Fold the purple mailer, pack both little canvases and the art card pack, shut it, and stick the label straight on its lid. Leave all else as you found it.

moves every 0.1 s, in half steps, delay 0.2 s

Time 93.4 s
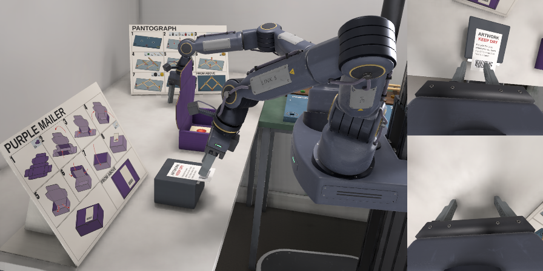C525 R482666683488598486427501568089e565593684 L507639508468593517515487598041e575545452

R498502500 L500498500
R498494500e496494499 L500488500e498492498
R498478500e498478500 L502474500e498476498
R500456498e498462500 L502458500e502460500
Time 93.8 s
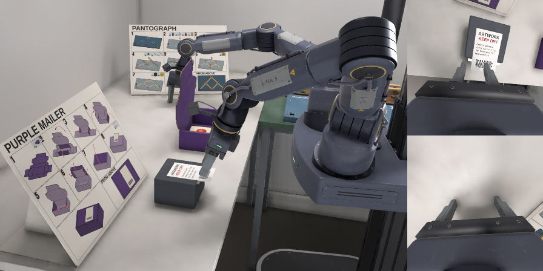C525 R481666683488598487427500568090e565593684 L507638508468593517515487598041e575544452

R502444498e500454500 L504448499e508454503
R502450500e500456500 L502452498e504458501
R502458500e498460500 L502458498e498462498
R500460498e498462500 L500460500e498462498
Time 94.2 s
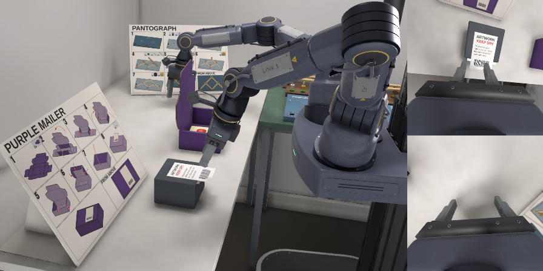C525 R481655683488598487427500568090e565584684 L507628508468593517515487598041e576535452

R500460498e498462500 L502460500e498462500
R502468498e498468500 L502470500e494466497
R502484498e498482500 L502486498e491480495
Le494492497
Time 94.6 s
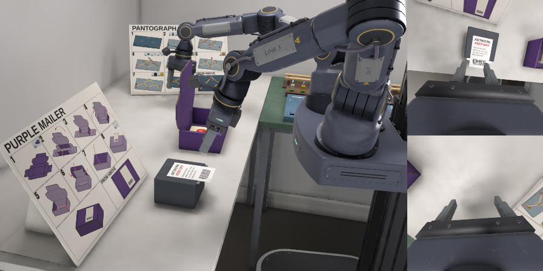C525 R481648683488598487427500568090e565576684 L507621508468593517515487598041e576527452

hold
hold
hold
hold
